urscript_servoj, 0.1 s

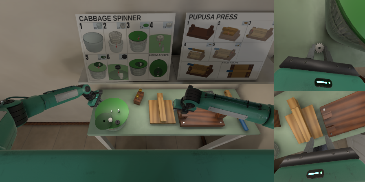R joints 47 56 -81 117 46 -74 75, 467 -263 1020, 18 -2 -98, -17 -99 -1, 40. L joints 50 39 -88 64 102 -51 -89, 577 256 875, -8 -43 -90, -98 18 0, 29. Torso joints 921. Base. Head 0 54. Camera 128 -1 1702, 58 0 -82, 0 -100 0
servoj([0.8178, 0.9734, -1.4127, 2.0399, 0.7965, -1.2863, 1.3145]) # right
rq_move(162) # right
servoj([0.8744, 0.6806, -1.5326, 1.1213, 1.7728, -0.8921, -1.5452]) # left
rq_move(187) # left
set_torso([0.921])
set_base([0.000, 0.000, 0.0000])
set_head([-0.0020, 0.9501])

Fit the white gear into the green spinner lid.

servoj([0.8403, 0.8537, -1.4135, 2.0669, 0.8287, -1.4041, 1.3597]) # right
servoj([0.8722, 0.6782, -1.5339, 1.1158, 1.7732, -0.8930, -1.5468]) # left
rq_move(255) # left
set_base([0.000, 0.000, 0.0002])
